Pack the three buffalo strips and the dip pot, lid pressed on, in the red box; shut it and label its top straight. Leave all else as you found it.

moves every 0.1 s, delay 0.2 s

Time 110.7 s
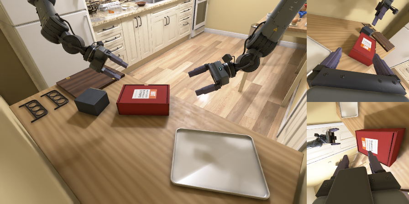C540 R460588407581559493441581498060e367522472 L532598394407537496486476596094e622497407

hold
hold
hold
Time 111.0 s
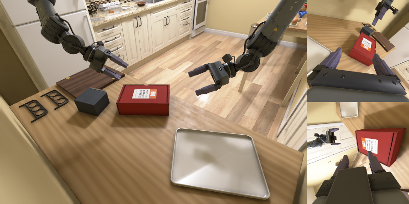C540 R460588407581559493441581498060e367522472 L532598394407537496486476596094e622497407

done
